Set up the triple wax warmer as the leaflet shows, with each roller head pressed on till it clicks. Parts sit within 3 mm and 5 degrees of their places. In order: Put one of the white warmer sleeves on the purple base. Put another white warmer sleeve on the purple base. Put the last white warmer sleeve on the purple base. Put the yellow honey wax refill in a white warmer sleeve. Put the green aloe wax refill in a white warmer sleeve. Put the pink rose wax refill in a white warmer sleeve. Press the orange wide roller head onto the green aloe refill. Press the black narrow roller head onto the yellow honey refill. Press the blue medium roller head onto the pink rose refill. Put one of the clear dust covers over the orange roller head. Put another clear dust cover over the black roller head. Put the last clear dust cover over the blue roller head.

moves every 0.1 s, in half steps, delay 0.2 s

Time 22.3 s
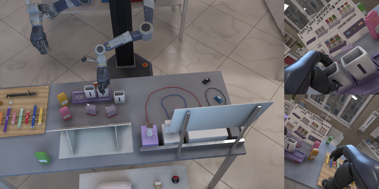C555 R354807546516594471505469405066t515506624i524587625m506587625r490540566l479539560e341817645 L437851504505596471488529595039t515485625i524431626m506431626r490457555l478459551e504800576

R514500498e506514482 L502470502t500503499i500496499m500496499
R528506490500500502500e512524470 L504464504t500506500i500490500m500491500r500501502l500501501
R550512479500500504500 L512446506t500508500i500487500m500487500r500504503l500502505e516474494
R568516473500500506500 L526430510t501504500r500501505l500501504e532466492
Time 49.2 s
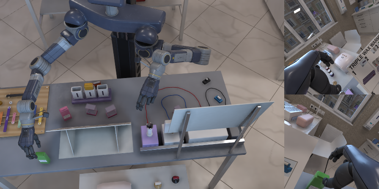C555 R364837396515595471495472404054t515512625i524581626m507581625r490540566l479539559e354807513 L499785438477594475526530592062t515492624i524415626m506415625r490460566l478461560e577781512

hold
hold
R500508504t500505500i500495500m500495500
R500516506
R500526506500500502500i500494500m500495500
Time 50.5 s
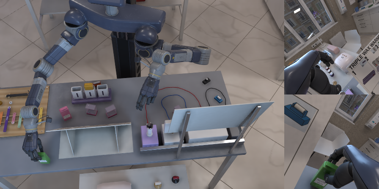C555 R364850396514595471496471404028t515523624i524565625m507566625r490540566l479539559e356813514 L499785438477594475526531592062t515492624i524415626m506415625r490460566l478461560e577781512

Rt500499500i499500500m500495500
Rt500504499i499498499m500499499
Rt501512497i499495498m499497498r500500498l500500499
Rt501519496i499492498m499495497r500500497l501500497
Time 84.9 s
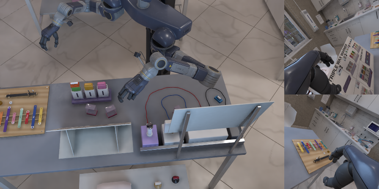C555 R361807546489594469432470433049t514515625i523579625m507578625r490540566l478539560e398808647 L487785452469594486561531573062t515492624i524415626m506415625r490460566l478461560e587781483

B484462570
B483460574
B483458578
B483457579
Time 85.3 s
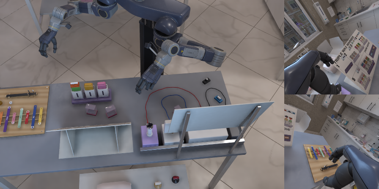C555 R363807532496594467448470420049t514515625i523579625m507578625r490540566l478539560e379808639 L507785468473594480544531585062t515492624i524415626m506415625r490460566l478461560e598781519

B482457580
B482457579
B483458577
B483460574
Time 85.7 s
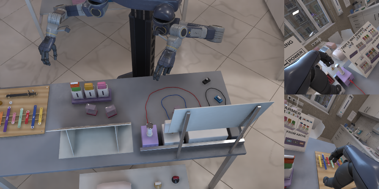C555 R370807518504594467469470410049t514515625i523579625m507578625r490540566l478539560e359808625 L525785491479594474522531593062t515492624i524415626m506415625r490460566l478461560e600781563

B484462571
B485464566
B486467560
B487472553
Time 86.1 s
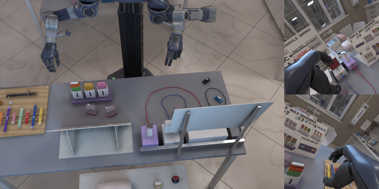C555 R377807509510594468487470406049t514515625i523579625m507578625r490540566l478539560e344808609 L535784511484594470504531595062t515492624i524415626m506415625r490460566l478461560e594781601

B489476546
B491480537
B493484529
B495490520
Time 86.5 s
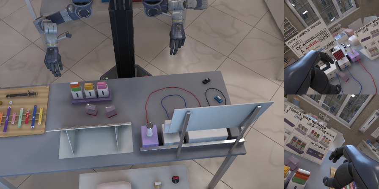C555 R384807503515594470501470405049t514515625i523579625m507578625r490540566l478539560e337808597 L539784528489594468490531595062t515492624i524415626m506415625r490460566l478461560e585781625

B498495510
R504498502
hold
hold
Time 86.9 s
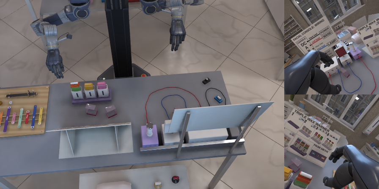C555 R386808501516594471504470405049t514515625i523579625m507578625r490540566l478539560e335808594 L540784532490594468486531594062t515492624i524415626m506415625r490460566l478461560e582781631

hold
L498498504
hold
hold
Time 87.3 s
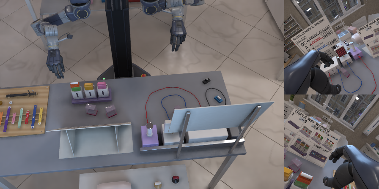C555 R386807501516594471504470405049t514515625i523579625m507578625r490540566l478539560e335808594 L540784532490594468486531594062t515492624i524415626m506415625r490460566l478461560e582781631

hold
L510510504500498500500t500498500m500501500
L522524504502496500500t500492500i500503500m500504500r500500499l501500499
L538540506506492498500t500498500i500501500m500501500r500501500l501500500e498550502
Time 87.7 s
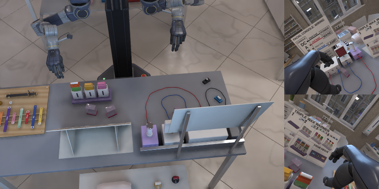C555 R386808501516594471504470405049t514515625i523579625m507578625r490540566l478539560e335808594 L542786532490594468486530594060t515491624i524415626m506415625r490460566l478461560e582782632

L554556505508488498500t500492500i500505500m500504500r500500499l500500499e494560508
L564570505510486498500t500501500i500502500m500501500r500500501l500500501
L570574505510484496500t500495500i500503500m500503500r500499500l500500499
L572574505510484496500t500503500i500500499m500500499r500500501l500500501
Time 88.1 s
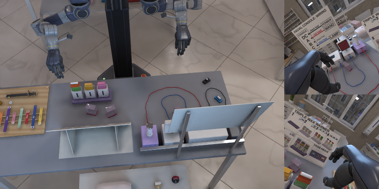C555 R386808501516594471504470405049t514515625i523579625m507578625r490540566l478539560e335808594 L554800533494596474477524594051t515485625i524419626m506419625r490460566l479461560e580793634

L572576507510484498500i500499500m500499500e484530520
L572578507512484498500i500499500m500499500e486528518
L572576505512484498500e490522512
L572576505510484498500l500500499
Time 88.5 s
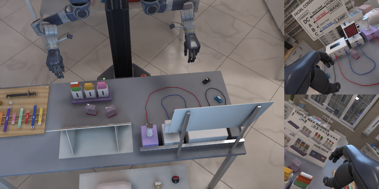C555 R386807501516594471504470405049t514515625i523579625m507578625r490540566l478539560e335808594 L571817534498598482466516593054t515487625i524418625m506418625r490460566l478461560e577801639

L570576505510484498500
L570578505512482500500
L570578505510484500500e494520494
L568578505510484500500e496516492
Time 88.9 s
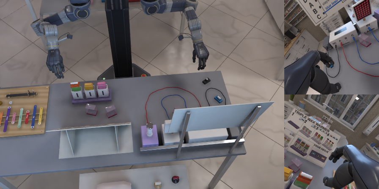C555 R386807501516594471504470405049t514515625i523579625m507578625r490540566l478539560e335808594 L585833535500599489456509589054t515488625i524418625m506418625r490460566l478461559e575806640

L566578505510484500500e498516486
L558576503510486500500e498518482
L546568503508486500500e498518482
L528550504506490498500
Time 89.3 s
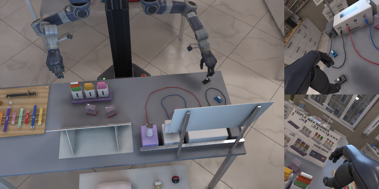C555 R386807501516594471504470405049t514515625i523579625m507578625r490540566l478539560e335808594 L600851536499600497446502584054t515488625i524418625m506418625r490460566l478461559e574810637

L512534504
L502516502
hold
hold
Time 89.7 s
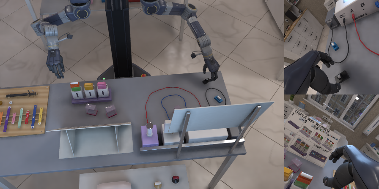C555 R386807501516594471504470405049t514515625i523579625m507578625r490540566l478539560e335808594 L604859537500600500442500582054t515488625i524418625m506418625r490460566l478461559e574813635

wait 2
L500506500t500495500i500505500m500505500
L500516500500498502500
L500526502t500495500i500505500m500505500
L502532502500498500500t500496500i500505500m500505500
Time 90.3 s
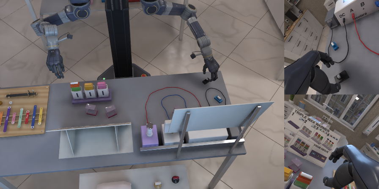C555 R386807501516594471504470405049t514515625i523579625m507578625r490540566l478539560e335808594 L604860536500600500442500582049t515485625i524421625m506421625r490460566l478461559e573814635

L500536502t500496500i500505500m500505500
L500536500t500496500i500505500m500505500
L500528502t500496500i500505500m500505500
L498516502t500495500i500505500m500505500e498504500
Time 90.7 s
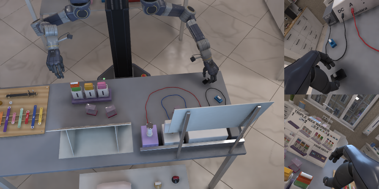C555 R386807501516594471504470405049t514515625i523579625m507578625r490540566l478539560e335808594 L604868536499600500441499581037t515480625i524428625m506428625r490460566l478461559e571818634

L498508502t500495500i500505500m500505500e500498502
Lt500495500i500505500m500505500
L500498502t500495500i500505500m500505500
Lt500499500i500505500m500502500
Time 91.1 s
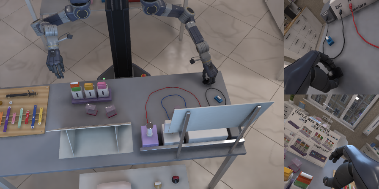C555 R386807501516594471504470405049t514515625i523579625m507578625r490540566l478539560e335808594 L604871536500600500441500581026t515475625i524434625m506434625r490460566l478461559e571818634

Lt500493498i500503499m500502499r500500499
Lt501481495i499507498m500507497r500500497l501499498
Lt503471490i498511496m499511495
Lt503471489i498513495m499513494r500500497l501499497
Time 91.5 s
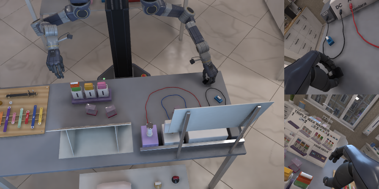C555 R386807501516594471504470405049t514515625i523579625m507578625r490540566l478539560e335808594 L604871536500600500441499581022t515473625i524436626m506436625r490460566l478461559e571818634

Lt503471489i498515495m499515494r500500497
Lt503472490r500500497l500500498
Lr500500497l500500498
Lt503472489r500500497l500500498
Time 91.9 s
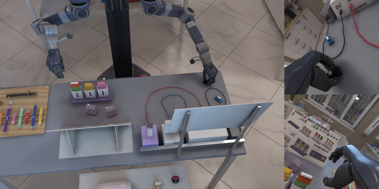C555 R386807501516594471504470405049t514515625i523579625m507578625r490540566l478539560e335808594 L604871536500600500441500581020t515471624i524436625m506436625r490460562l479460556e571818634

R496498504 L500496502
R486498508 L500484502r500499497l500499498
R470500512 L496468500
R446500519 L482446498498502500500
